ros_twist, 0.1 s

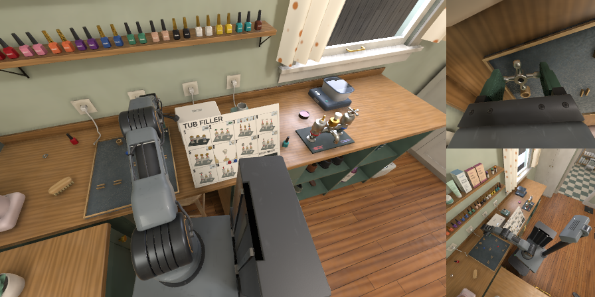R 204 -590 52, 0 0 -100, -7 100 0, 65. Base. Head -95 52. Camera -66 91 740, -5 -61 -79, -100 9 0

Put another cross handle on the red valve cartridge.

twist: {linear: {x: -0.115, y: 0.024, z: 0.232}, angular: {x: 0.03, y: 0.00, z: 0.66}}
gripper: {position: 0.055}
cmd_vel: {linear: {x: 0.000, y: 0.000}, angular: {z: 0.00}}
head: {pan: 0.00, tilt: 0.00}
